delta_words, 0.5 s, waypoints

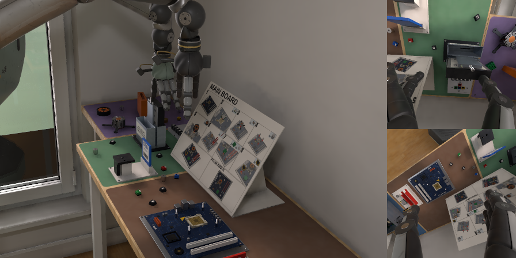R 4 484 1230, 0 100 0, -2 0 100, 126, tips 0 -75 145, 23 74 147, 0 74 147, -23 74 147. L -89 634 1623, -2 100 -1, -44 0 90, 111, tips 0 65 145, 23 -102 129, 0 -63 147, -23 -98 133. Base. Camera 818, 2 42 91, 100 -4 0

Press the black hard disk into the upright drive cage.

R left 1i500500500m500500500r500500500 L right 8 down 18 near 17 tipaway 0 close 11t500501500i500500501m500500500r500496497 B500500500
